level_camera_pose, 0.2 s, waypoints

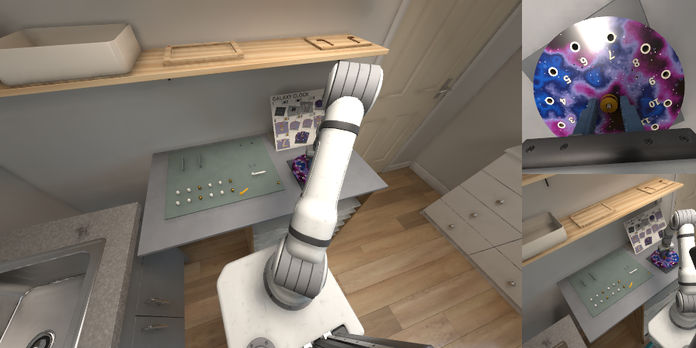R 271 658 605, 0 100 1, -99 0 13, 32. Base. Head -21 50. Camera 705, 0 76 65, 100 0 0
R568665401500600501401500513032 B500500500 E500500

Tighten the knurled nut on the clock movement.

R568665401500600501400500493032 E503498
